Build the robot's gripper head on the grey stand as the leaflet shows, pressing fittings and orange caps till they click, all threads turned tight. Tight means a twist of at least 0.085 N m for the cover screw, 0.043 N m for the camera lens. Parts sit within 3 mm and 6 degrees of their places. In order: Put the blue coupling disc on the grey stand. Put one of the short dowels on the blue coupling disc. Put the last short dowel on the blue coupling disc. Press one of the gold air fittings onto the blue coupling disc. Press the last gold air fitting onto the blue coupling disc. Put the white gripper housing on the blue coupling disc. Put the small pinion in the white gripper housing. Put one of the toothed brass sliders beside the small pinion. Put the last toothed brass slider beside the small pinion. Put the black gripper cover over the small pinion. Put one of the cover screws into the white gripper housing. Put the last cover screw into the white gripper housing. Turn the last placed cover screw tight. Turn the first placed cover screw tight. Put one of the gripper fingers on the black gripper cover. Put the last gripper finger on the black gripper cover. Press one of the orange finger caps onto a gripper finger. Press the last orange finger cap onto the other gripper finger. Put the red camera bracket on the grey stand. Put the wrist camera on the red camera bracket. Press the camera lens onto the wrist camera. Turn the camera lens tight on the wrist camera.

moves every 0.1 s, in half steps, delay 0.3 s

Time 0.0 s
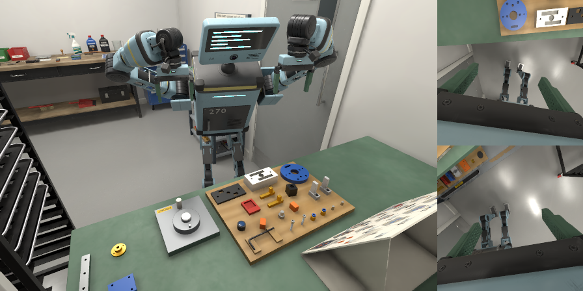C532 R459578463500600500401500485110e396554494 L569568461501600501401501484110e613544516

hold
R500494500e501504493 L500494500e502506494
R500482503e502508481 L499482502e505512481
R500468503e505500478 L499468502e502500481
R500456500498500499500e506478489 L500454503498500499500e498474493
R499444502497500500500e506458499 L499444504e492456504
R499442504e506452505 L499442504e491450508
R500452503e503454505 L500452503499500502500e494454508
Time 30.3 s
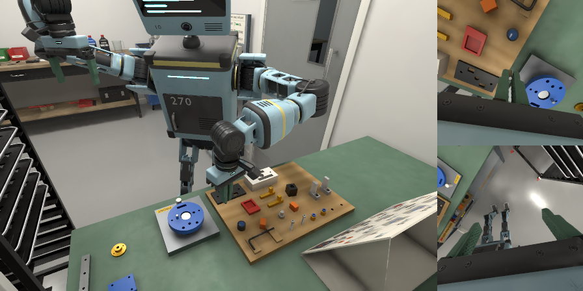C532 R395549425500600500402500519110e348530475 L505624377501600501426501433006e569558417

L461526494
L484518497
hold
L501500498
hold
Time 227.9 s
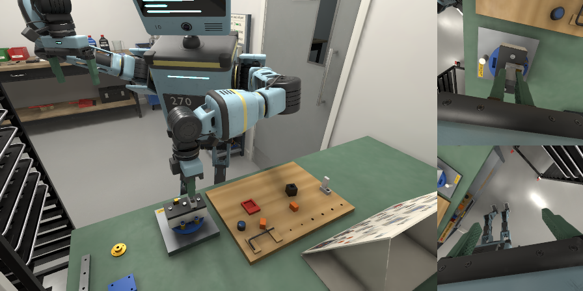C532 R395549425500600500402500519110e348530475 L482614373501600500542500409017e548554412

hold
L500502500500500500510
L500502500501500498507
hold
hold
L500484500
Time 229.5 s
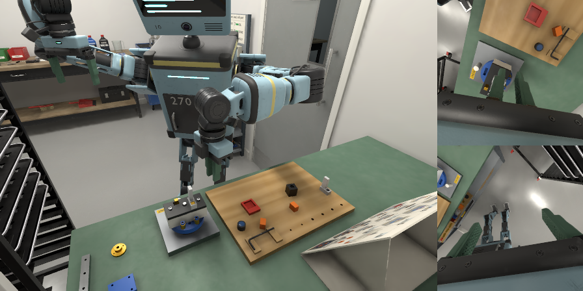C532 R395549425500600500402500519110e348530475 L499603379501600500562500421019e568548418

L597516529500464500500
L597516529501464498500
L599518531501464498500
L598518528501466498500
L598518528500466500500
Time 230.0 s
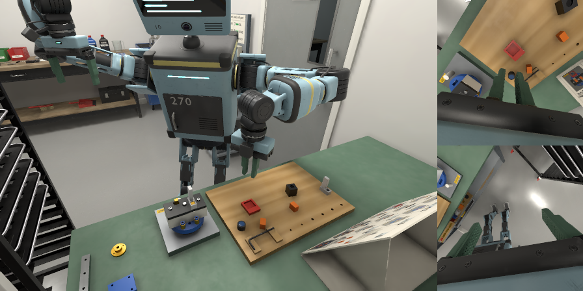C532 R394549425500600500402500519110e348530475 L525607387500600500584500446019e591552432

L599518531500464500500
L599518531501464498500
L598516528501466498500
L598516528500466500500
L598518528500464500500
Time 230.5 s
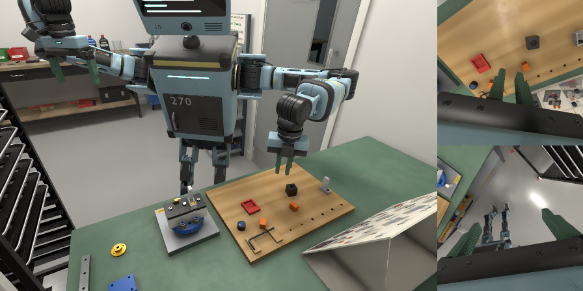C532 R395549425500600500402500519110e348530475 L555613397500600500598500481019e608558452

L597520527501464498500
L594524527501464498500
L585530525498466499500e512516561
L568534521500466497500e508516545
L543534514501464498500e503510525
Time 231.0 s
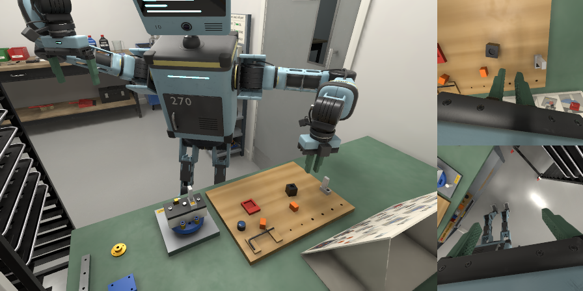C532 R395549425500600500402500519110e348530475 L582618405500600501599499515019e617564472

Re498500499 L523524506500472500500e501506511
L509512502
hold
hold
hold
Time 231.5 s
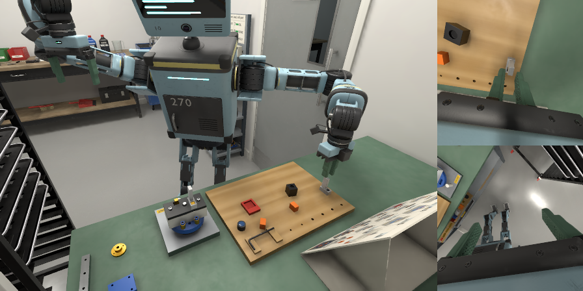C532 R394548425500600500402500519110e348531475 L598626410501600501589499545019e619567483

L500508500
L500516503
L500524503
L500526500
L500528500
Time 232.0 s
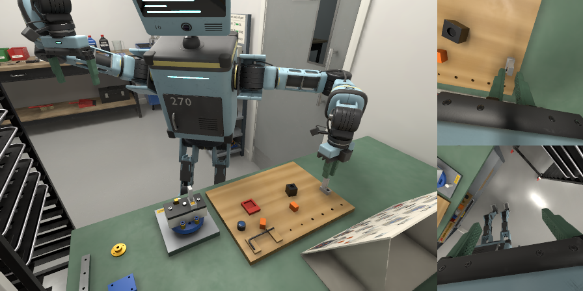C532 R394549425500600500402500519110e348531475 L598627410501600501589499546019e619567483

L500528500
L500520500
L500508500
L500502500
L500500500500498500481
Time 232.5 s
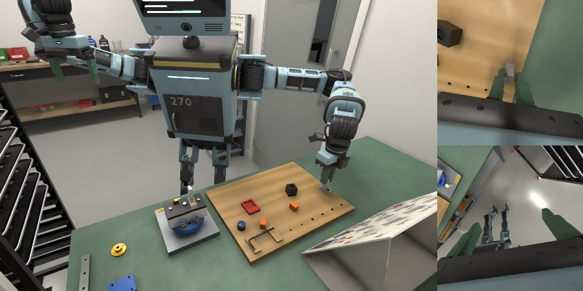C532 R394549425500600500402500519110e348531475 L598634410501600501589499545019e619567482

L500500500
L500500500500500500500
hold
hold
L500496500
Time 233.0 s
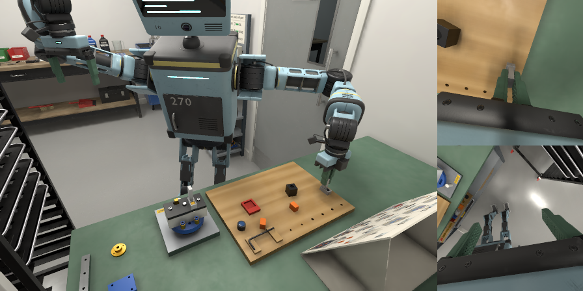C532 R394549425500600500402500519110e348531475 L598635410501600501589499546009e619567482

L500490500
L498486499
L500486500
L500488500
L500492500
hold
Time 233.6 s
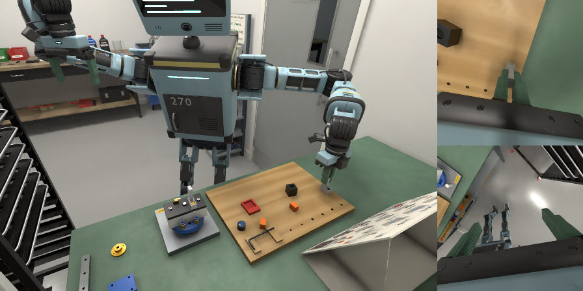C532 R395549425500600500402500519110e348531475 L598634410501600501589499546009e619567482

hold
hold
L497492500500516500500
L493482497500530500500
L482476493500536500500
L472474490500536500500
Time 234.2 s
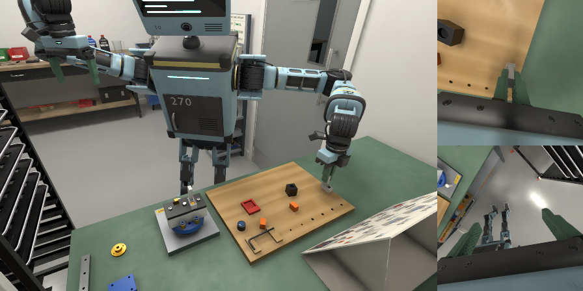C532 R394549425500600500402500519110e348531475 L598632410501600501589499546009e619567482

L462472487500536500500
L456474485500534500500
L451478484500536500500
L450482483500536500500
L450482483500534500500
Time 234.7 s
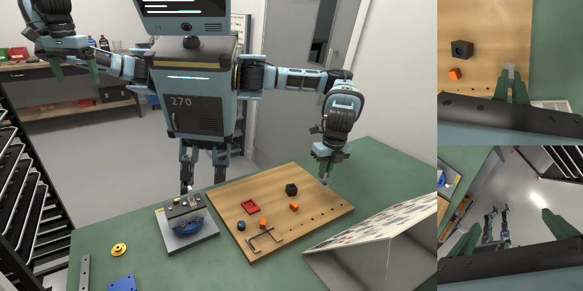C532 R394549425500600500402500519110e348531475 L592626408501600501599499516009e619566479

L450482483500534500500
L449484484500536503500
L447486483500536503500
L448486481500534500500e484482456
L450486483500534500500
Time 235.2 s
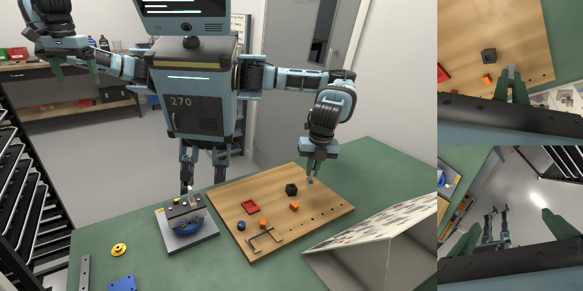C532 R395549425500600500402500519110e348531475 L578620403501600500598499482009e616564469

L448484481499536502500
L447488483500536500500
L448486481500534500500
L450486483500534500500
L450484483500536500500
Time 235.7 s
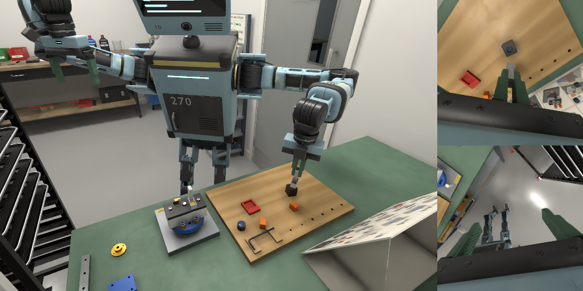C532 R394549425500600500402500519110e348531475 L564616398500600500587500450009e612560458

L450484483500536500500
L447486483499534502500
L447486483499534502500e469482462
L448486481500536500500
L453486482500534500500
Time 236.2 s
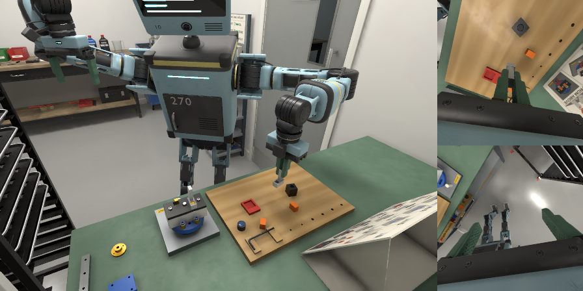C532 R394549425500600500402500519110e348531475 L551613394501600500568500426009e605557446

L469490491500520500500
hold
L502500501
hold
hold
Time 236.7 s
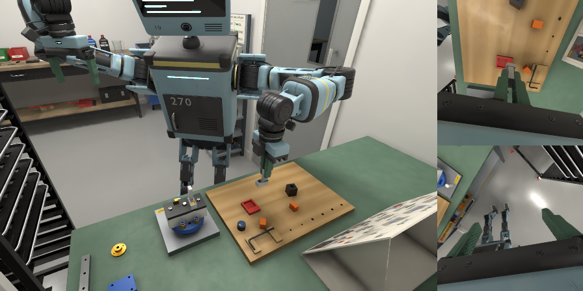C532 R394549425500600500402500519110e348531475 L538609389500600500541500409009e597553437

hold
L478494492500516500500
L456488485500530500500
L447486483498536499500
L448484481498536499500
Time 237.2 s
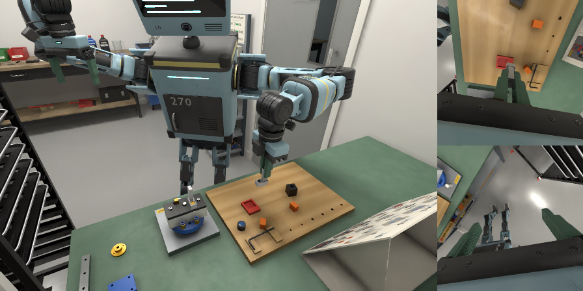C532 R394549425500600500402500519110e348531475 L538609389500600500540500409009e597553437

L448484481500534500500
L450486483500534500500
L450486483499536502500e457486473
L448486481499536502500
L448484481500536500500
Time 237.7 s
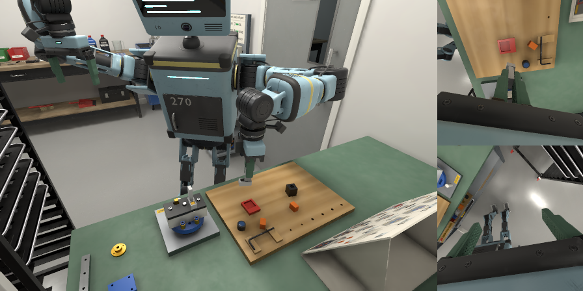C532 R394549425500600500402500519110e348531475 L523605383501600500507500400009e587551428

L450486483500534500500
L450486483500534500500
L449486484498536499500
L449486484498536499500
L448486481500536500500
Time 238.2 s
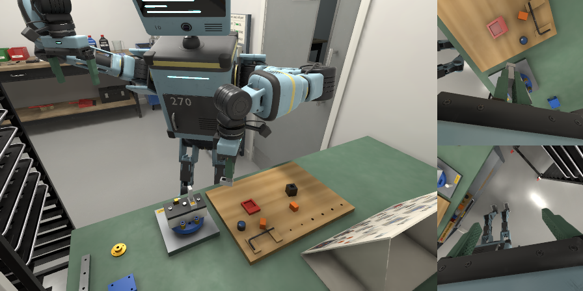C532 R394549425500600500402500519110e348531475 L509601378500600500473500404009e574548421

L448486481500534500500
L448486481499534502500
L450486483497536500500
L450488483498536499500
L447490483500534500500
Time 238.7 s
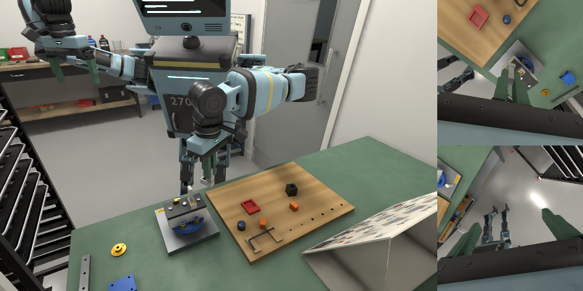C532 R394549425500600500402500519110e348531475 L495597373501600500442501418009e560547415

L447494483500534500500
L448500481498536499500
L453512482498534499500
L467536486499526502500
L485558493499516502500
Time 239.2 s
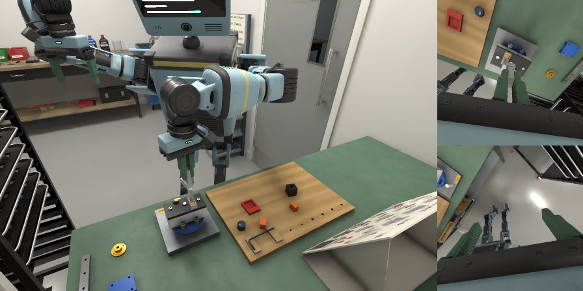C532 R394549425500600500402500519110e348531475 L481594368501600500418501443009e545547412

L496562499e498524496
L500550500500502500500
L500526500
hold
hold
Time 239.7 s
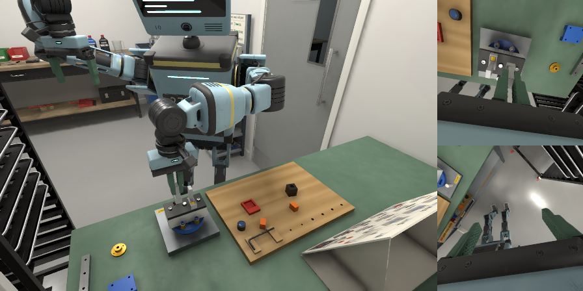C532 R395548425500600500402500519110e348531475 L475606366501600499410500457009e537552411

hold
L498502506
L494504513
L493504518503498500500
L495504516
L495504509
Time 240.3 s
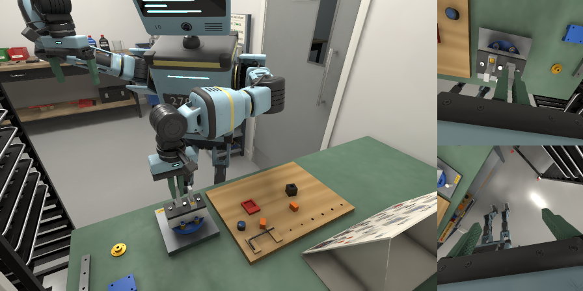C532 R395549425500600500402500519110e348531475 L475609366501600499409500458009e537554411

L499504502
L500504500
L500504500
L500504500
L500506500
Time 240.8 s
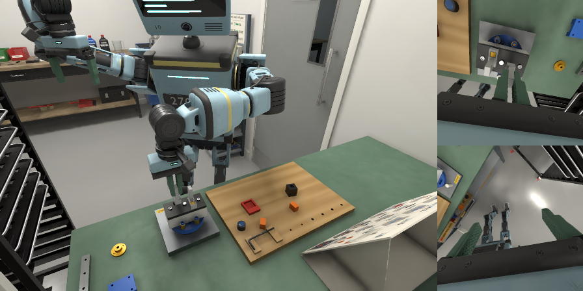C532 R394549425500600500402500519110e348531475 L473610369501600500410501457009e537554411

L500510500
L497510500
L497512500
L498514499
L498512499
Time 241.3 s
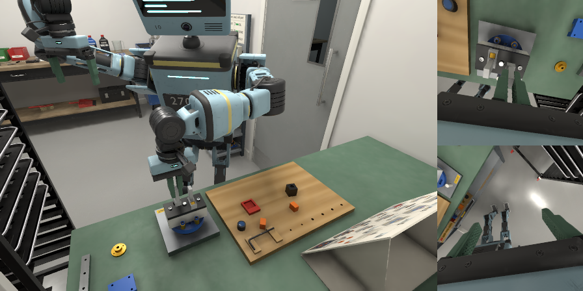C532 R394549425500600500402500519110e348531475 L473612369501600500410501457009e537555411

L500508500
hold
L500500500
hold
hold
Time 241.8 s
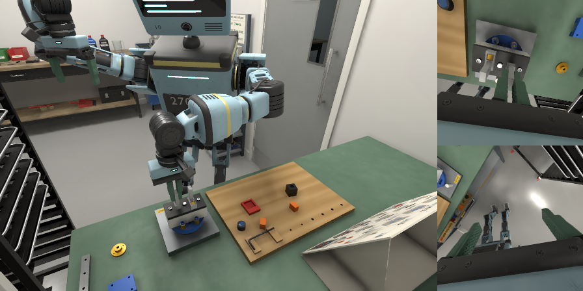C532 R395549425500600500402500519110e348531475 L473615369501600500410501457009e537557411

L500500500500500500510
L500500500500500500507
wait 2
L500488500
L500464500
L512446502
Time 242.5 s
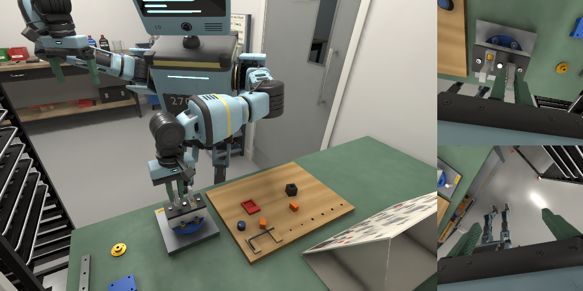C532 R394549425500600500402500519110e348531475 L473615369501600501410501457016e537557410

L533440506
L561458510500500500510
L586492515
L599518518
L599530518502498501500
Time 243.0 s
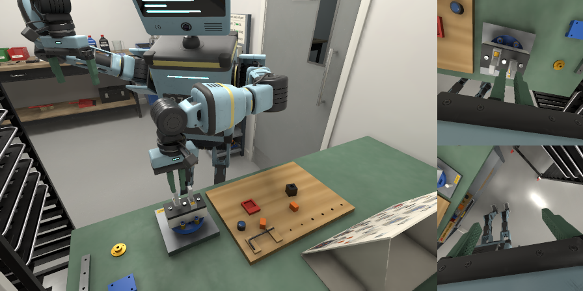C532 R394549425500600500402500519110e348531475 L476605370501600500410501457016e540552411

L597532519e592510526
L597532519501498498500
L596532518
L597536519
L597534517
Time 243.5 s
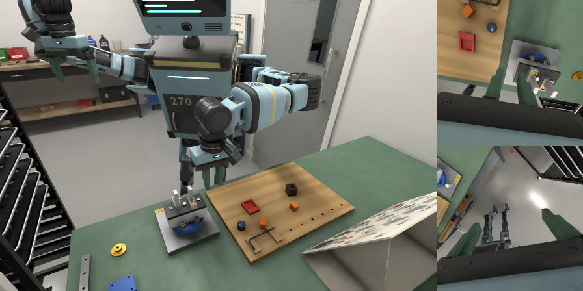C532 R395549425500600500402500519110e348531475 L501608375500600500410500456026e566553416

L597532517500498500500
L596532518
L596532518e564510554
L599534518
L597536517500498500500
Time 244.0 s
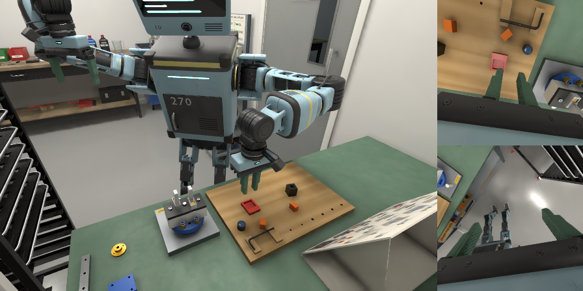C532 R395549425500600500402500519110e348531475 L528617380501600500411501455026e587558428

L591540517
L583544515
L565544511
L541540507
L520530503
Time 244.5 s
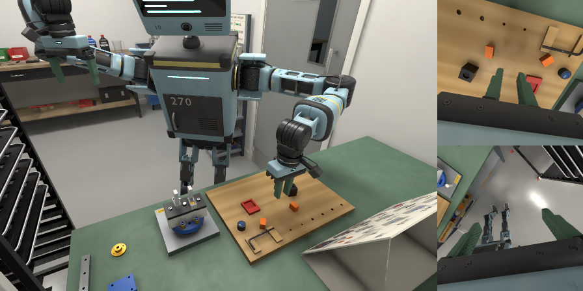C532 R395549425500600500402500519110e348531475 L554627385500600500411500454026e603562443

L507512501
hold
hold
L501508498
L503518497
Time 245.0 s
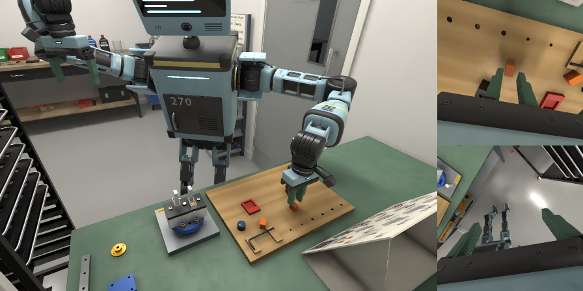C532 R394549425500600500402500519110e348531475 L564636387500600501411500454026e607565449

L501528498
L500530500
L500522500
L500510500
L498504499
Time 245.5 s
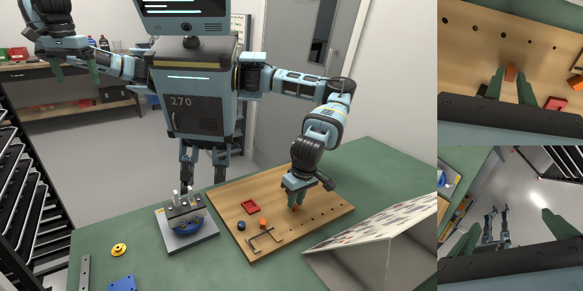C532 R394549425500600500402500519110e348531475 L565640387500600501411501454026e607566448

hold
L500500500
L500500500500500500474
hold
hold
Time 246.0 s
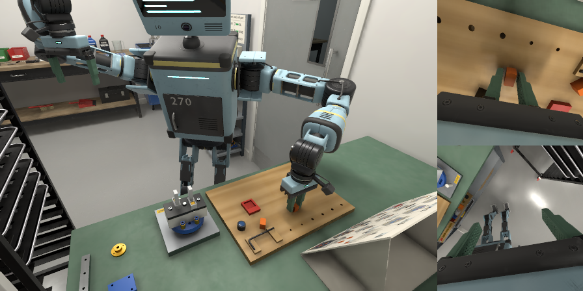C532 R394549425500600500402500519110e348531475 L565643387500600501411501454026e606567448

hold
L500498500
L500494500
L500490500
L500488500
L500486500
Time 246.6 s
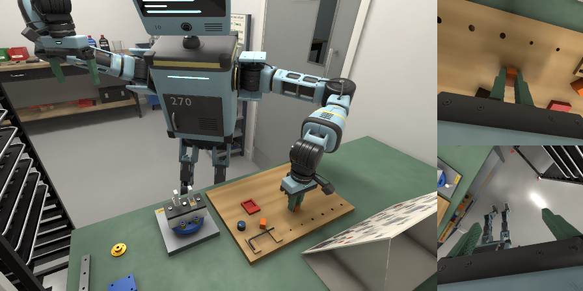C532 R394549425500600500402500519110e348531475 L565643387500600501411501454016e606567448

L500488500
L500492500
hold
hold
hold
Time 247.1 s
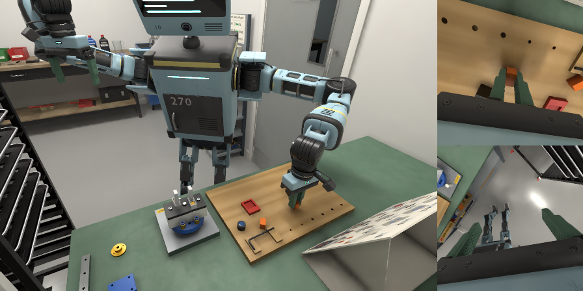C532 R394549425500600500402500519110e348531475 L565639387500600500411500454016e607566448

L486480499e497488495
L468458495e492482488
L441446491e478482470
L419446489501502498500
L406450486
L402454485
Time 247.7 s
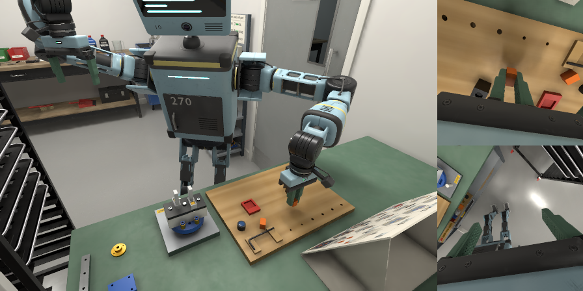C532 R395548425500600500402500519110e348530475 L562636387500600500411500454016e606564447

L400458487
L402458485499502502500e439478448
L400458487e433474449
L402460485
L400462487502502501500
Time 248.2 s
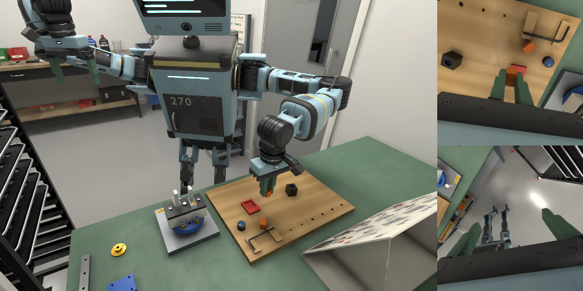C532 R394549425500600500402500519110e348531475 L537621382501600501411501455016e593560433

L400456484
L400458484
L399462485
L403468486
L410478487498502499500e413482481
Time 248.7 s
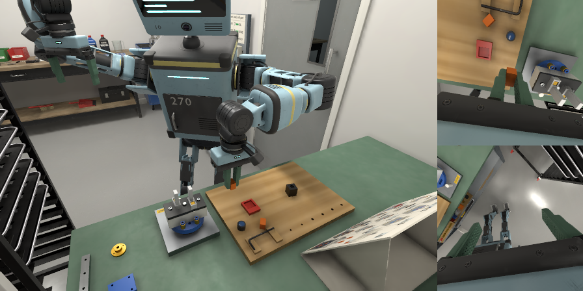C532 R395548425500600500402500519110e348531475 L509610378500600501410501456016e573554419

L432498489
L457512493
L481514498
L496504499
hold
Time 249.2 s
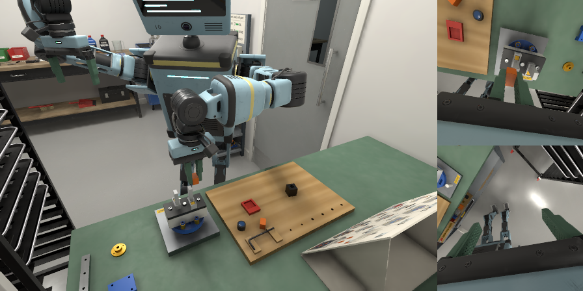C532 R394548425500600500402500519110e348530475 L484603374501600500410501457016e550550413

hold
L500506500
L499510502
L500510500
L500508500500502500500
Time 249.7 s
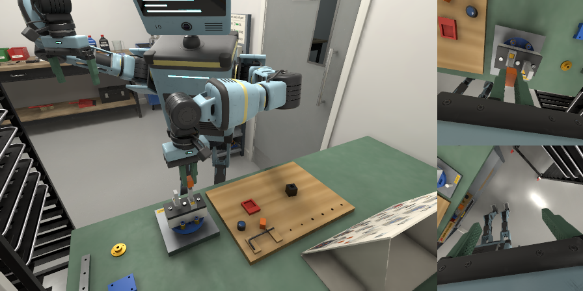C532 R395549425500600500402500519110e348530475 L482604373501600500410501457016e548551412

L500508500
L500508500
L500508500
L500510500
L500512500
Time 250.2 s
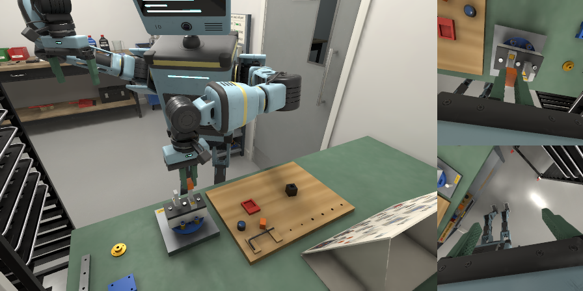C532 R394549425500600500402500519110e348530475 L482607374501600500409501458016e548552412

L500512500
L500504500
hold
hold
hold
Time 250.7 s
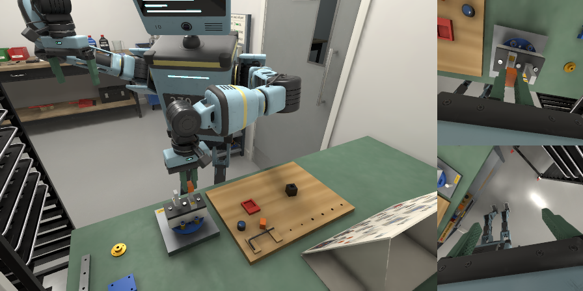C532 R394549425500600500402500519110e348531475 L482609373501600500409501458016e548553412

L500504500
L500508500
L500510500
L500510500
hold
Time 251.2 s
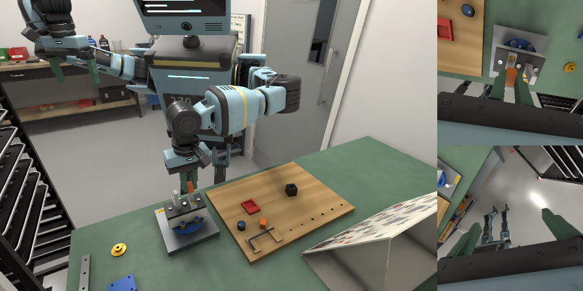C532 R394549425500600500402500519110e348530475 L482610374501600500409501458016e548554412

hold
L499508502
L499512502
L499516502
L500520500
hold
